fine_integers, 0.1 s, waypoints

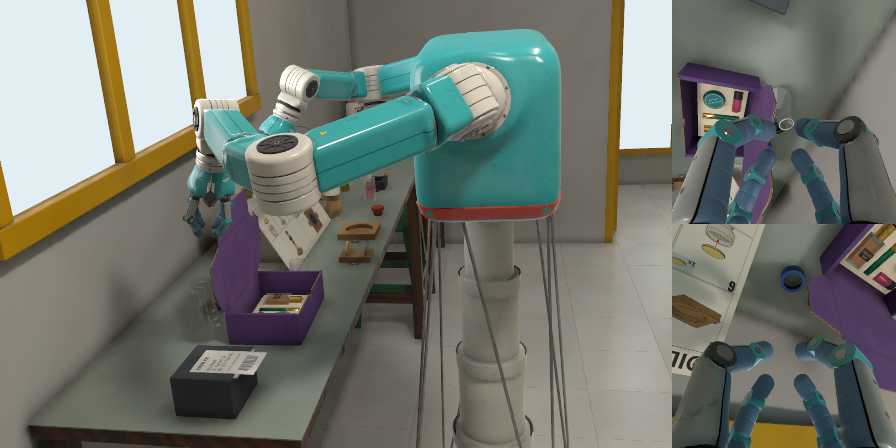R 507 -153 282, 45 24 -86, 17 92 34, 30, tips 0 -22 123, 22 0 123, 0 22 123, -22 0 123. L 503 222 272, 27 -15 -95, 47 88 -1, 27, tips 0 22 122, 18 0 122, 0 -18 122, -18 0 122. Base. Camera -6 1446 685, 20 -93 -31, -98 -19 -8
50725,-15310,28177,3383,26536,4217,2998,0,-2179,12334,2164,0,12318,0,2160,12316,-2170,0,12298,50258,22159,27163,6866,27553,-1179,2662,0,2178,12215,1818,0,12177,0,-1824,12176,-1789,0,12191,0,0,0

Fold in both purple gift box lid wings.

50728,-13855,27060,-549,27469,3142,3002,0,-2097,12240,2148,0,12347,0,2201,12349,-2134,0,12364,50631,21498,26769,8131,27866,-1195,2981,0,2174,12338,2080,0,12336,0,-2148,12325,-2206,0,12346,-69,0,0
